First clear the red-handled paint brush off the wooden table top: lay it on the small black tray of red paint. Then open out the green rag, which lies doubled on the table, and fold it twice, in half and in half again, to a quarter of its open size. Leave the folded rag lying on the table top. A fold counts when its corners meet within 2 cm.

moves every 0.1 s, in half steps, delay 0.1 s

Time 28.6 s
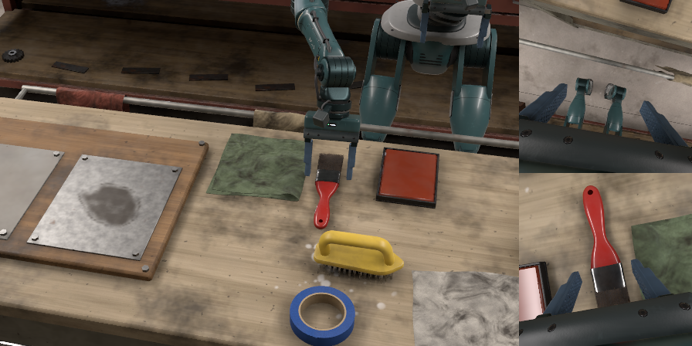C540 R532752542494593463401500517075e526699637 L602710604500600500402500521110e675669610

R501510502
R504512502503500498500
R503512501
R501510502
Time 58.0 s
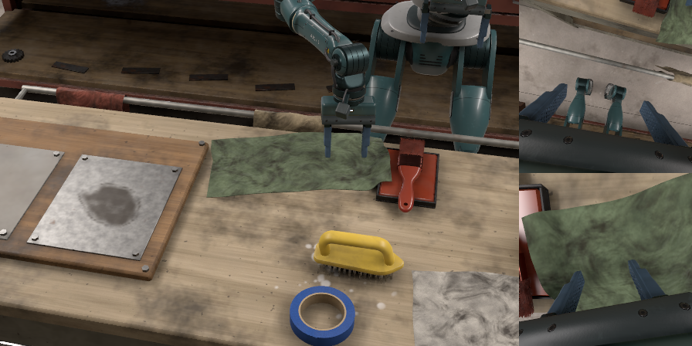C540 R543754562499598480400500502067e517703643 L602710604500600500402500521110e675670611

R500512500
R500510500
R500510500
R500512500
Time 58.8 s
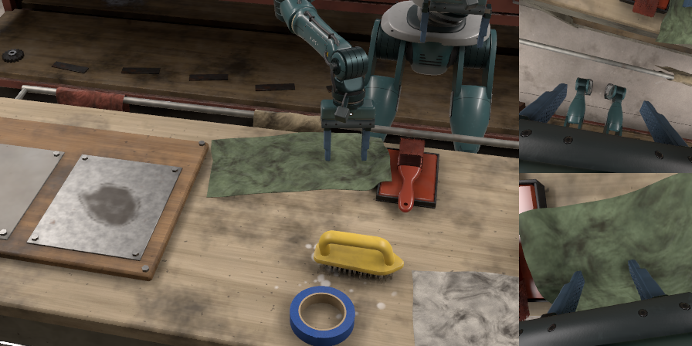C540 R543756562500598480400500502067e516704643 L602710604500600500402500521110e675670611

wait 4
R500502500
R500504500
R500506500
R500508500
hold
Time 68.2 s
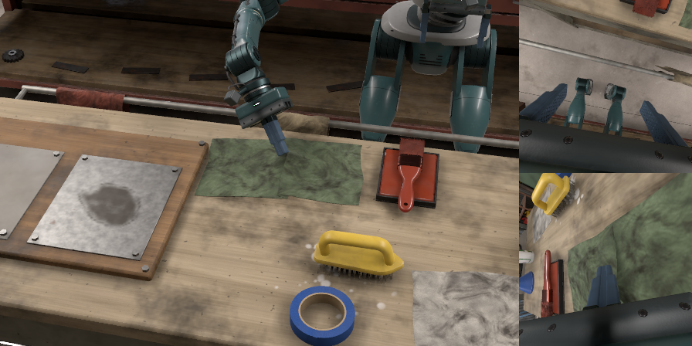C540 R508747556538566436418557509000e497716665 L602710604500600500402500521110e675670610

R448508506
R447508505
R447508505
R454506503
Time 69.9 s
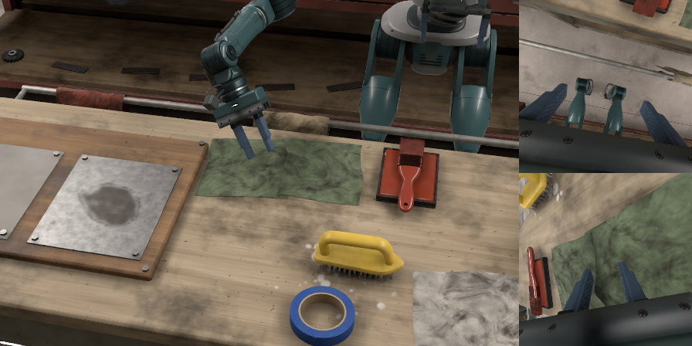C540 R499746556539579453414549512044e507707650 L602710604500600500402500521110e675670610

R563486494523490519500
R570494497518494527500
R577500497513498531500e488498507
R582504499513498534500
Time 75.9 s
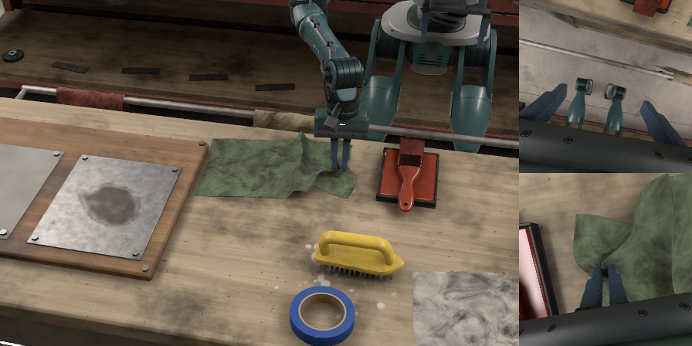C540 R539756553498598479401501512009e525704638 L602710604500600499402500521110e675670610

R494502501500502496500
R492492502498502492500
R487482501499500489500
R487474501498500488500
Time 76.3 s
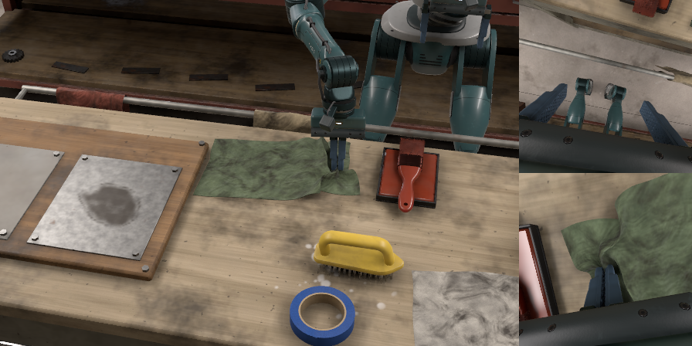C540 R538755554502598479401505513003e524705639 L602710604500600500402500521110e675670610

R491476501497500490500
R493482500498500492500
R496490500
hold
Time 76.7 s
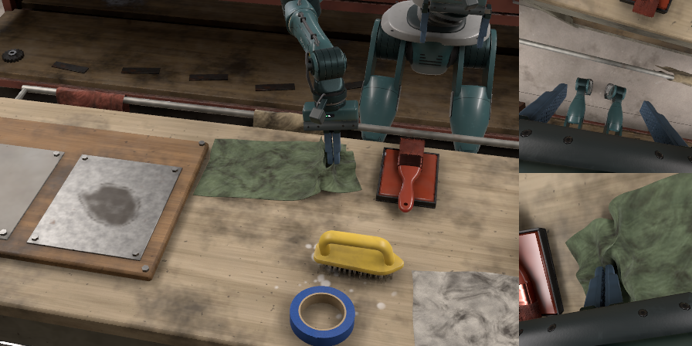C540 R536751554509597477401512513003e521703640 L602710604500600500402500521110e675670610

hold
hold
R506488499497502499500
R514476497496502498500
R518468495495500496500
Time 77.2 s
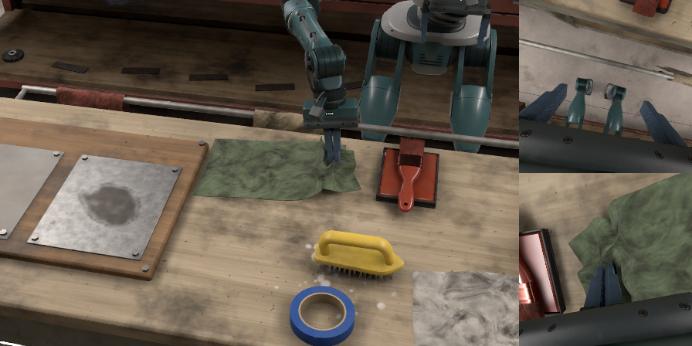C540 R537749554509597476402513513003e521703640 L602710604500600500402500521110e675670610

R520470495496500498500
R519472496495502499500
R517476497
R508486498497500499500
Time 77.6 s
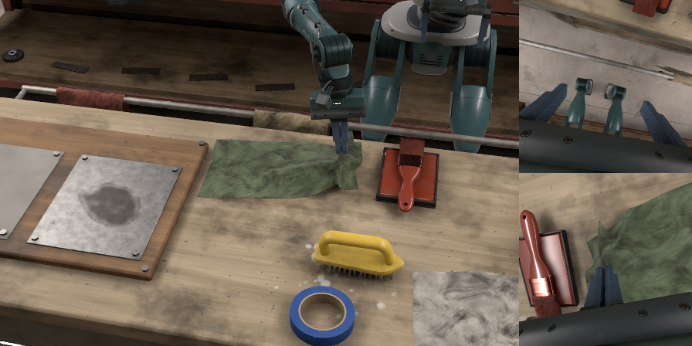C540 R540743553511596473402515514003e521701640 L602710604500600500402500521110e675670610

hold
R500500500
hold
hold
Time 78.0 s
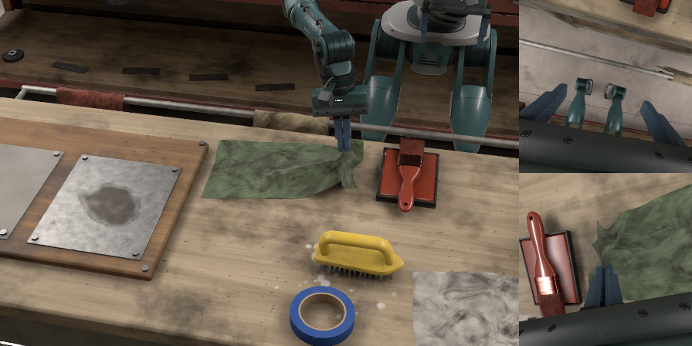C540 R541742552511595472402515513003e521700640 L602710604500600500402500521110e675670610

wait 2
R506512499502500503500
R512522498505498509500
R516532496505496513500
R511532496505498513500
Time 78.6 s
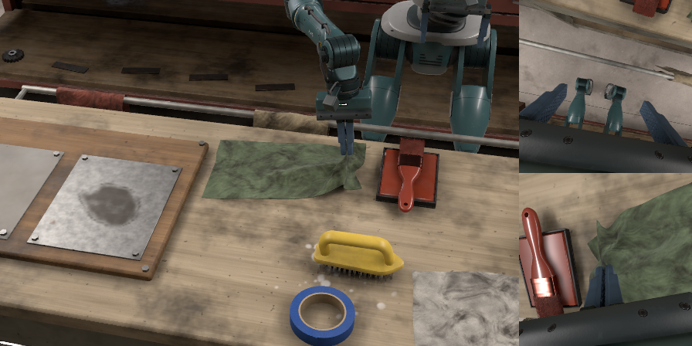C540 R543745552507596474401511513003e522701639 L602710604500600500402500521110e675670610

R503534498503500510500
R497532499504500507500
R494530501504500507500
R497526502
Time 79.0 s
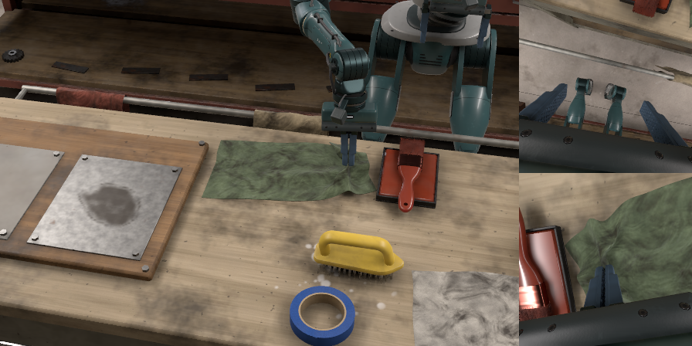C540 R543752552501597477401504512003e526703637 L602710604500600500402500521110e675670610

R498516501501500502500
hold
hold
hold
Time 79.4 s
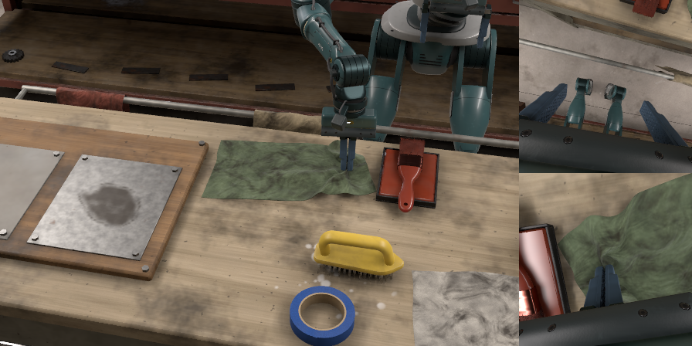C540 R543754552499598478401502512003e527704637 L602710604500600500402500521110e675670610

hold
R500502500501500502500
R500506500500498504500
R500510500
R500512500499500503500
R498512501
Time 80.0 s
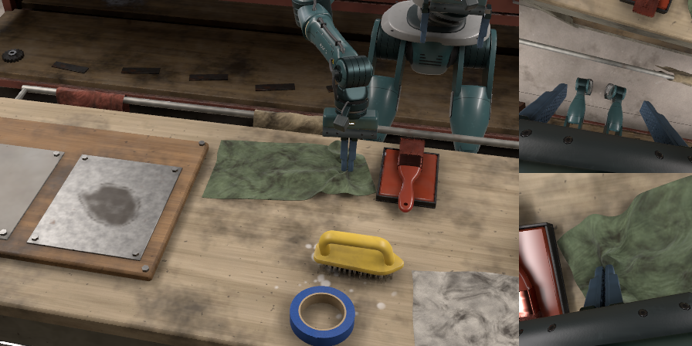C540 R543755552498598478401500511003e528705637 L602710604500600500402500521110e675670610

R500512500e501498497
R500514500
R500500500
hold
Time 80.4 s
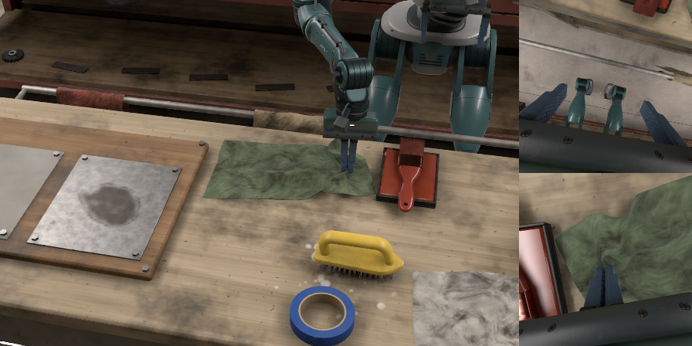C540 R543756552497597478401499512003e527704637 L602710604500600499402500521110e675670610

hold
hold
hold
hold
hold
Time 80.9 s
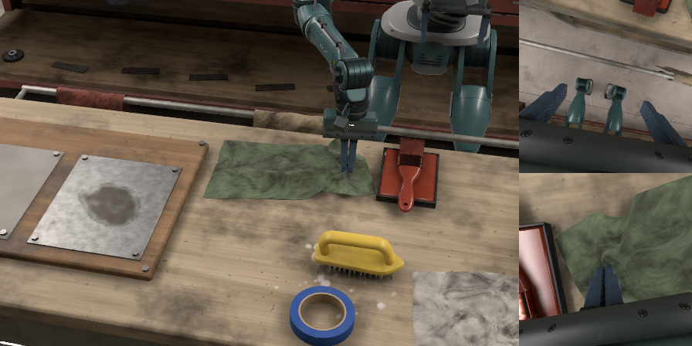C540 R543756552497598478401500512003e527704637 L602710604500600500402500521110e675670610

R496502500500500500540
R489502501500500500540
R482500501501500497540
R480500502501500497540
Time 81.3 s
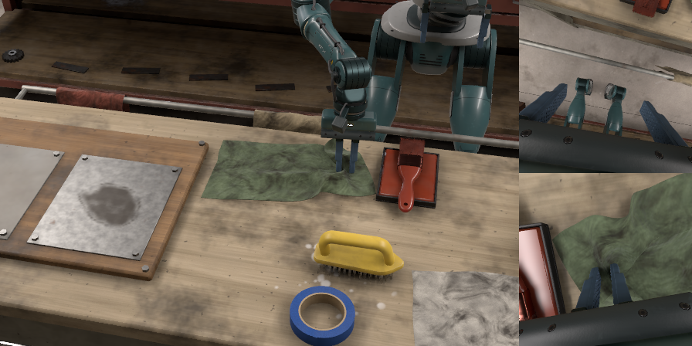C540 R542756552497598478401500512021e527704637 L602710604500600500402500521110e675670610

R480502502500500500540
R482500501500500500540
R480500502500500500540
R480502502500500500532
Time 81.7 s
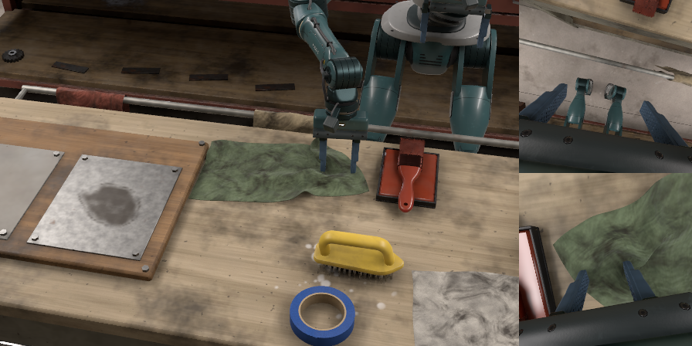C540 R538756552498598479401501512057e525704638 L602710604500600500402500521110e675670610

R483502503
R483500503
R480502502
R480502502
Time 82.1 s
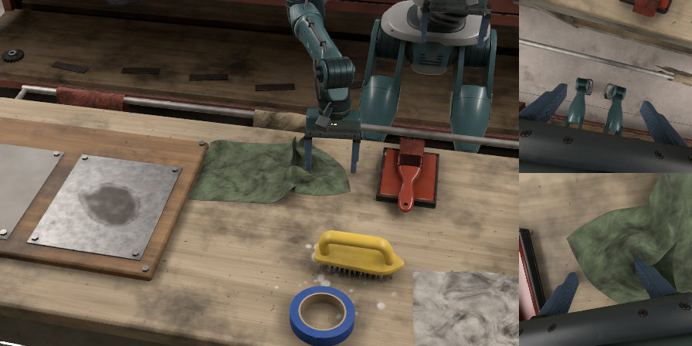C540 R534756553498598478401500511085e524704639 L602710604500600500402500521110e675670610

R485502502
R491504501
R497506499
hold
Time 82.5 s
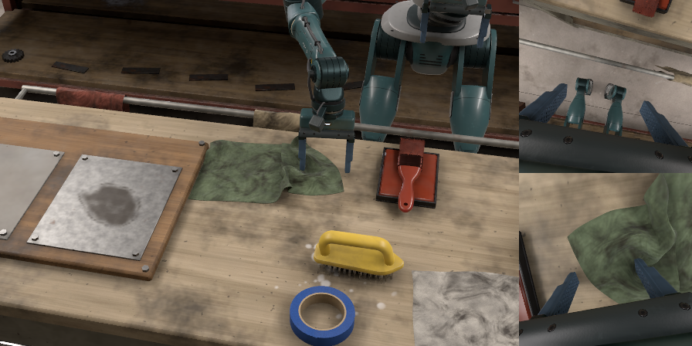C540 R531756553498598478401500512085e522704639 L602710604500600500402500521110e675670610

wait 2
R500486500
R500470500
R500458500
R499458503500498500500
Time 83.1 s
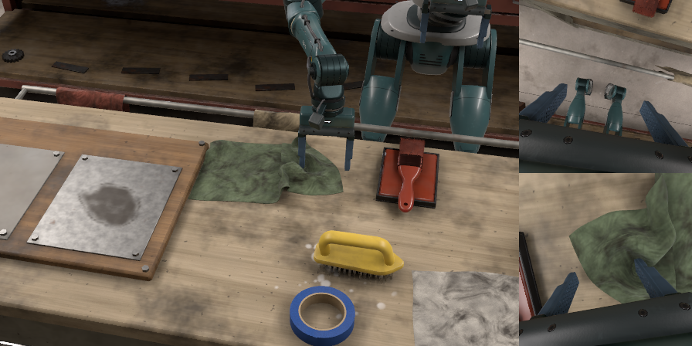C540 R531753553498598479401500512085e522703639 L602710604500600500402500521110e675670610

R496468509498488501500
R495480515497480499500
R493490516497480499500
R495494512497484499500
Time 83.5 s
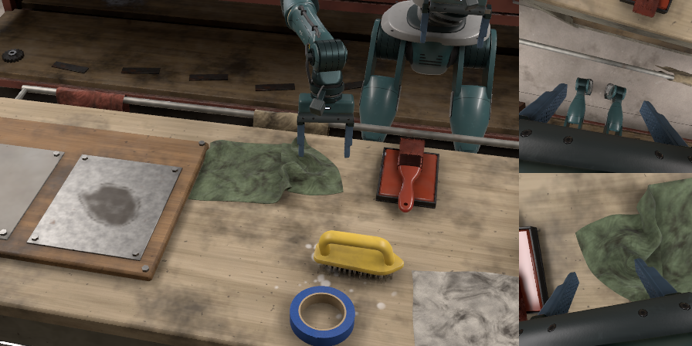C540 R530747555499597477400500504085e519701641 L602710604500600500402500521110e675670610

hold
hold
hold
R502504499500494500460
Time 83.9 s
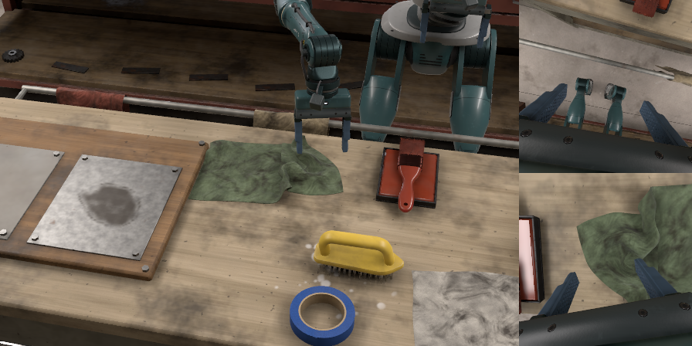C540 R530746556501597476400500497085e516701643 L602710604500600500402500521110e675670610

R503510501502486499460
R505516501503478501460
R507518500503474501460
R507520500503472501460
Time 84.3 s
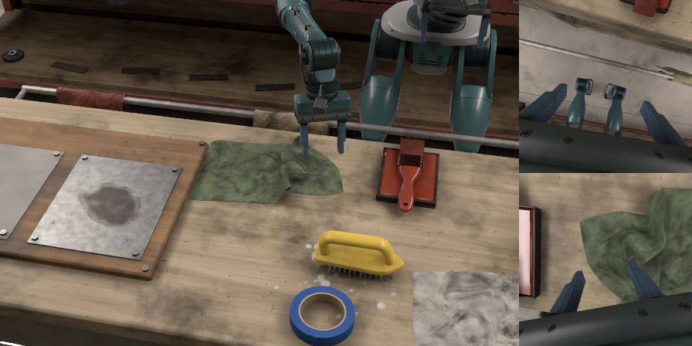C540 R531748557504597477401500485060e517702643 L602710604500600500402500521110e675670610

R506518499503474501460
R504514500501480502463
R504508500500486500500
R501504502
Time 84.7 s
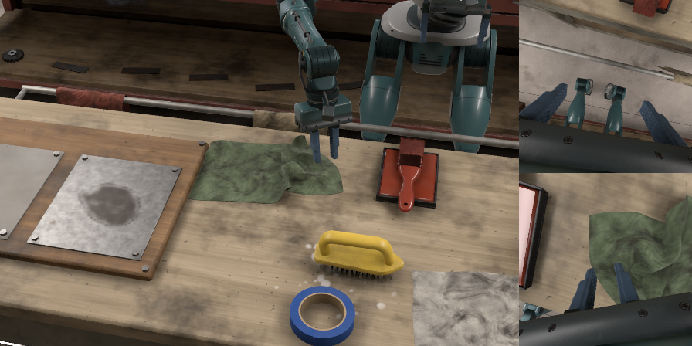C540 R532751557507598480405500469024e518704642 L602710604500600500402500521110e675670610

R500502500500498500500
hold
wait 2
R500502500
R500506500
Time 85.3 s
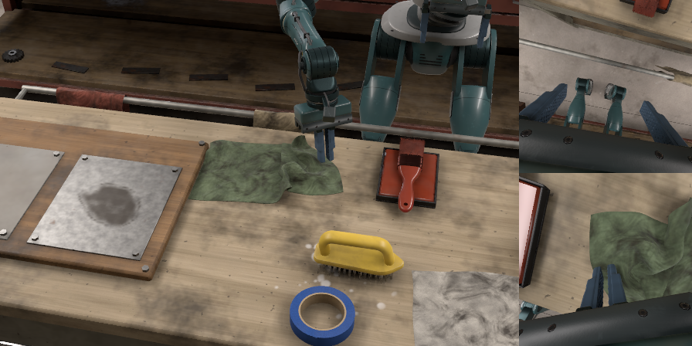C540 R532752557507598480405500467009e518704642 L602710604500600500402500521110e675670610

R500510500
R500512500
R500512500
R500512500
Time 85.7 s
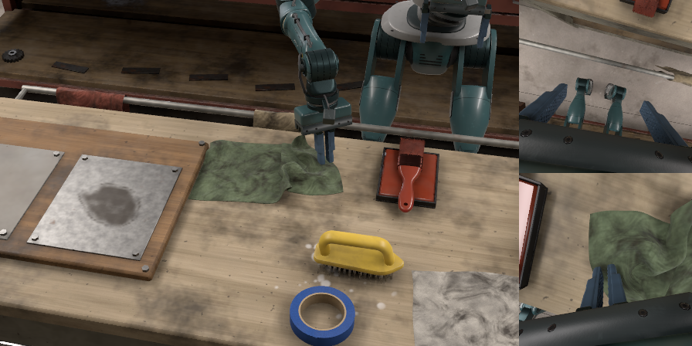C540 R532753557507598480405500467009e518705642 L602710604500600500402500521110e675670610

R498510501
R498510501
R500510500
R500512500
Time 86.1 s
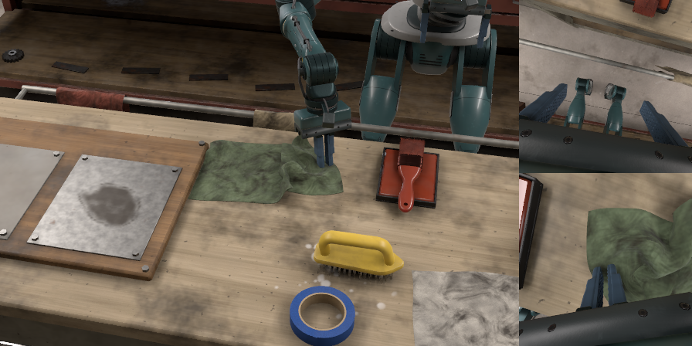C540 R532756557507598480405500468009e518706642 L602710604500600500402500521110e675670610

R500500500500500500497
hold
hold
R500500500500500500508
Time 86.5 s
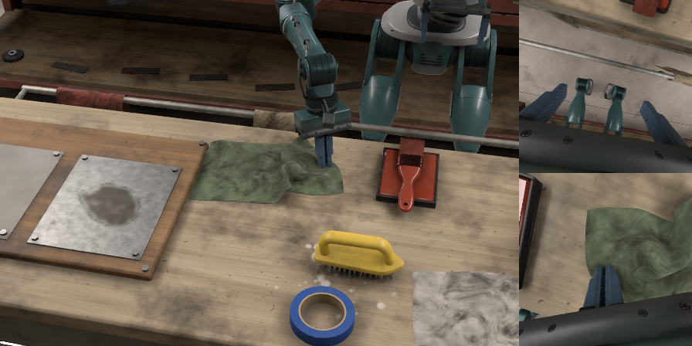C540 R532756557507598480405500468001e518706642 L602710604500600500402500521110e675670610

hold
hold
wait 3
R502502499
R502506499
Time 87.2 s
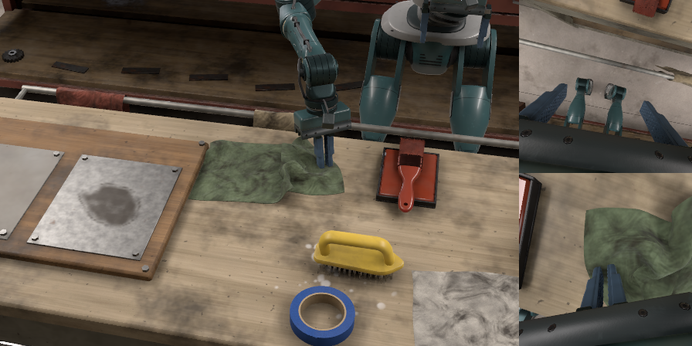C540 R532756557507598480405500468009e518706642 L602710604500600500402500521110e675670610

R503508498500502500500
R510508497498508501500
R517510493497514499500
R522510490497518499500
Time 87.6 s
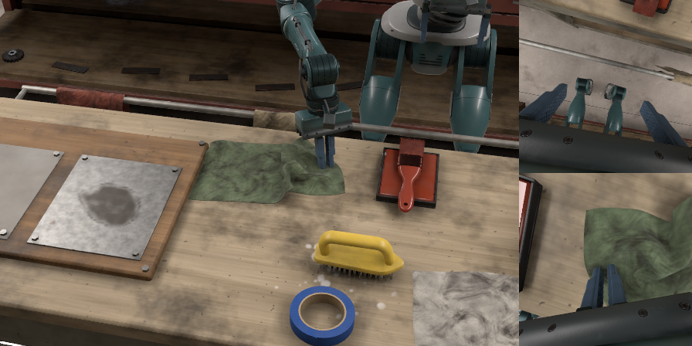C540 R533756556507597479405500470008e519707642 L602710604500600499402500521110e675670610

R524510486499522498500
R528508484500522500500
R529508486498522501500
R527508487497524499500
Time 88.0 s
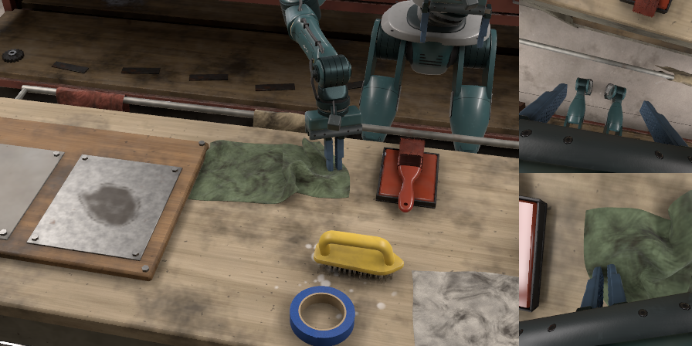C540 R537756554504597477401500484008e522707640 L602710604500600499402500521110e675670610

R527508487497524499500
R526508485497522499500
R528508484497522499500
R526508485497524499500
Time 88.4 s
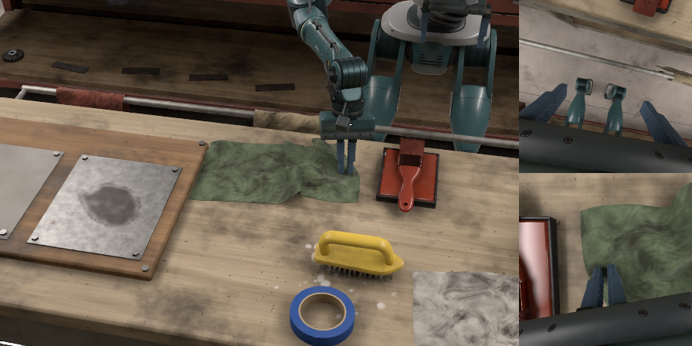C540 R543756551500597474400500500008e526707638 L602710604500600499402500521110e675670610

R527508487497522499500
R525508488500520500500
R519508489500518500500
R516508491500514500500
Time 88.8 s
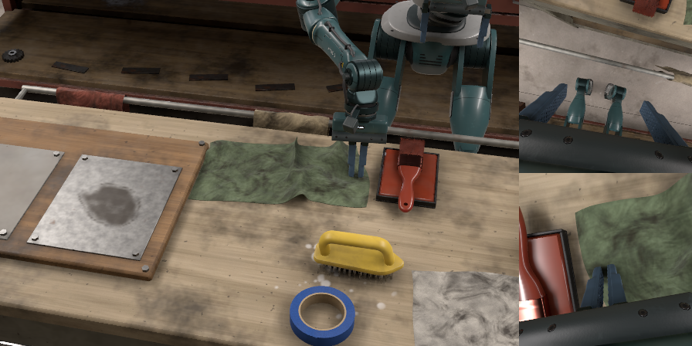C540 R548756548496596473401500515009e532706635 L602710604500600499402500521110e675670610

hold
R503508498500502500500
hold
hold
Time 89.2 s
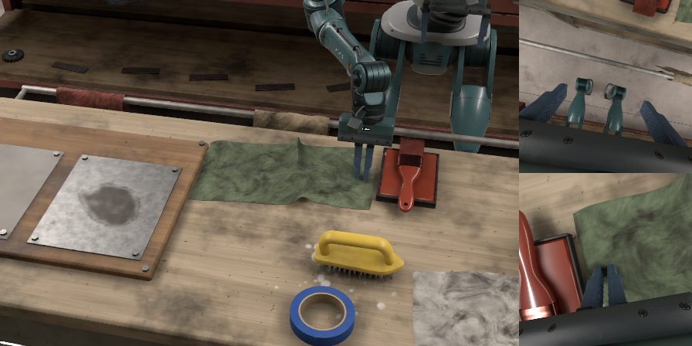C540 R550756547494596473402500521009e534706634 L602710604500600499402500521110e675670610

R500490500
R498478501
R494476501500498500500
R486486503500494500500
R483494503502492499500
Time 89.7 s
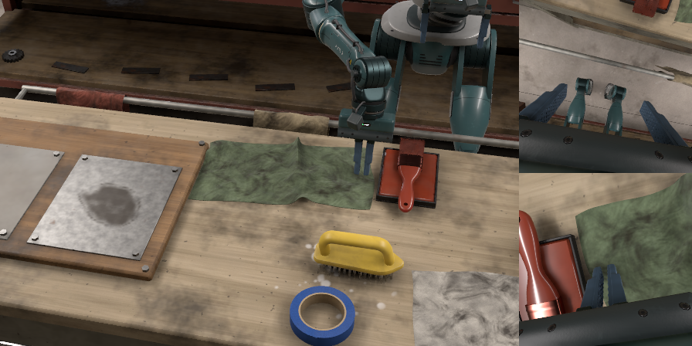C540 R550753547495596473402500521009e534705634 L602710604500600500402500521110e675670610

R483498503502492499500
R484500504502492499500
R482502505502492499500
R484502504503492501500
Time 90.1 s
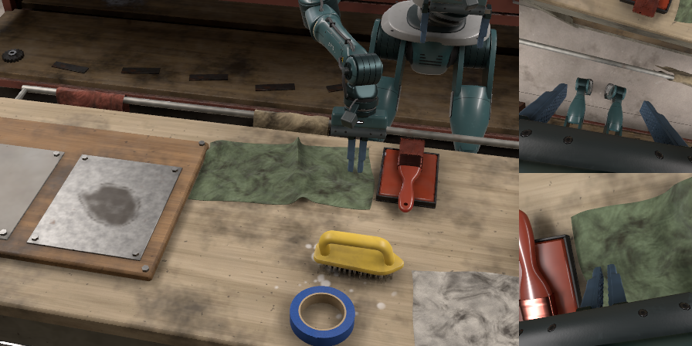C540 R546752548497596473401501515009e531704635 L602710604500600500402500521110e675670610

R486500503503492501500
R492500502
hold
hold
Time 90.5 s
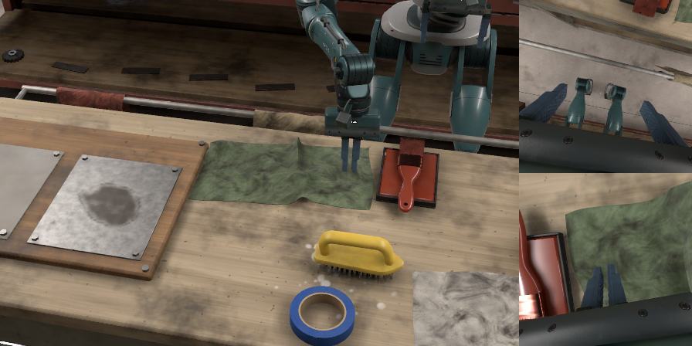C540 R544752548498597475401501510009e530704636 L602710604500600500402500521110e675670610

hold
R500500500500500500540
R500500500500500500540
R500500500500500500540
R500500500500500500540
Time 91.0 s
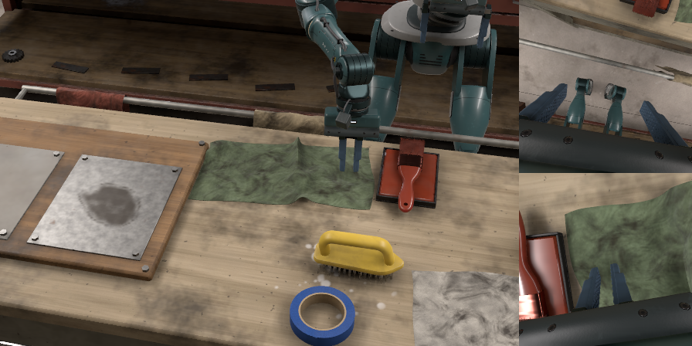C540 R544752548498597475401501510022e530704636 L602710604500600500402500521110e675670610

R500500500500500500540
R500500500500500500537
hold
hold
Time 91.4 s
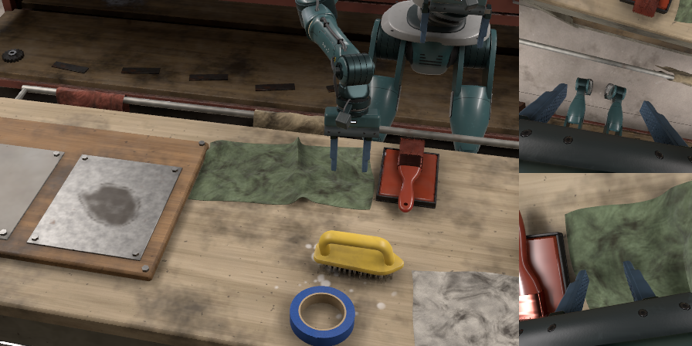C540 R544752548498597475401501510058e530704636 L602710604500600500402500521110e675670610

hold
hold
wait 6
R500502500
R500508500
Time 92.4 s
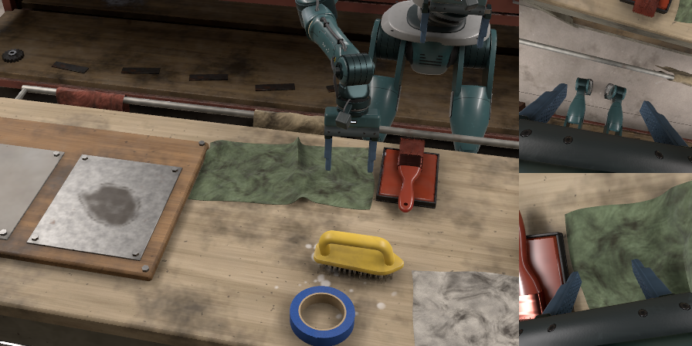C540 R544752548498597475401501510077e530704636 L602710604500600500402500521110e675670610

R500512500
R500512500
R502512499
R502512499499500498500
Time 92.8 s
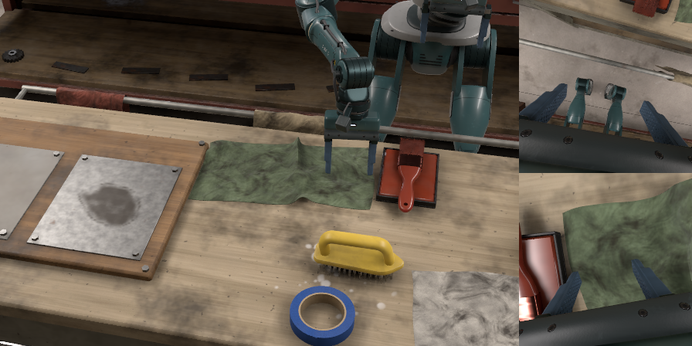C540 R544754548498597475401501510077e530705636 L602710604500600500402500521110e675670610

R500512500
R498510501
R500512500
R500516500
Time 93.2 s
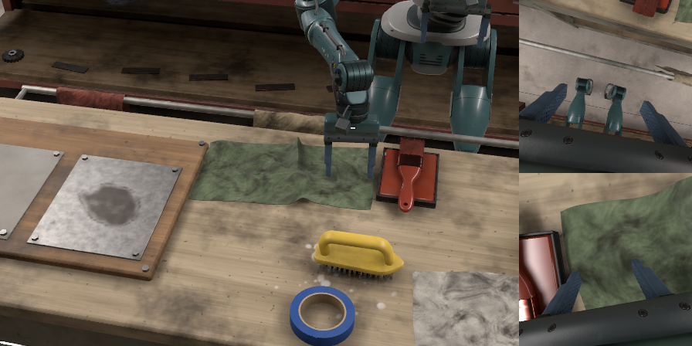C540 R544756548499597474401501510077e530707636 L602710604500600499402500521110e675670610

R500500500
hold
hold
hold
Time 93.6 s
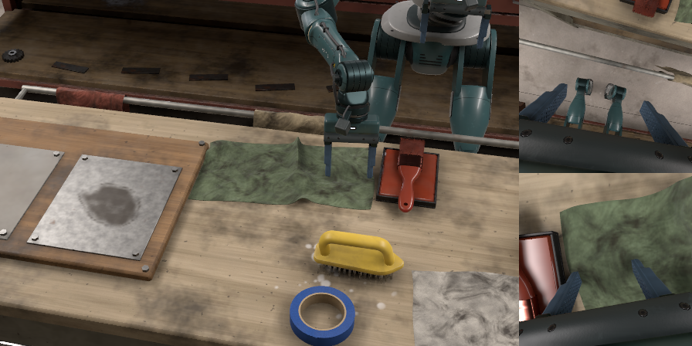C540 R544756548498597474401501510077e530707636 L602710604500600500402500521110e675670610

hold
hold
R500502500
R500504500
R500506500
R500508500
R500510500
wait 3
R500510500500500500500
hold
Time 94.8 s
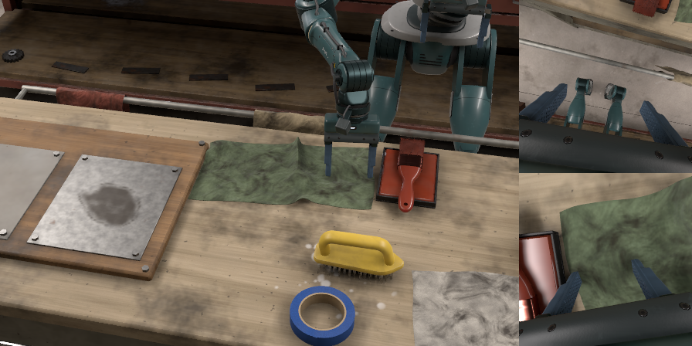C540 R544756548498597474401501510077e530707636 L602710604500600499402500521110e675670610

hold
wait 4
R500512500501500502500
hold
hold
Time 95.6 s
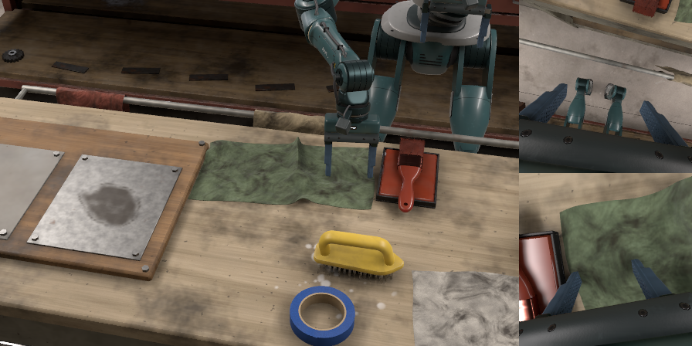C540 R544756548498596474401500510077e530707636 L602710604500600499402500521110e675670610

hold
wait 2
R500510500502500499500
hold
R500512500
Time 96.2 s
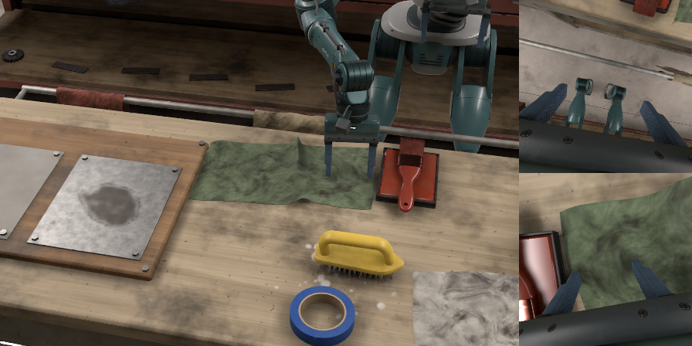C540 R544756548498596474401501510077e530707636 L602710604500600499402500521110e675670610

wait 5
R500510500
hold
hold
R500510500501500502490
R500512500501500502490
R500512500500500500490
R497510502502500499490
